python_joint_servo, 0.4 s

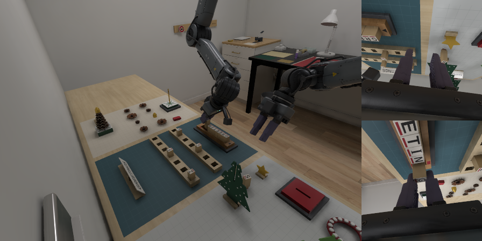R joints 14 17 -85 85 38 -107 130, 240 -132 70, 0 -56 -83, 100 1 0, 19. L joints 17 36 -114 108 70 -55 37, 210 114 108, 57 -8 -82, 15 99 0, 33. Torso joints 787. Base. Camera 697 416 505, -44 -73 -52, -83 55 -7
right.servo_j([0.253, 0.297, -1.486, 1.475, 0.666, -1.867, 2.265])
right.gripper.move(0.019)
left.servo_j([0.294, 0.621, -1.998, 1.885, 1.222, -0.967, 0.640])
left.gripper.move(0.033)
torso.move(0.787)
base.move(0.000, 0.000, 0.000)

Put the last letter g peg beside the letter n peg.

right.servo_j([0.223, 0.268, -1.453, 1.408, 0.667, -1.812, 2.250])
right.gripper.move(0.000)
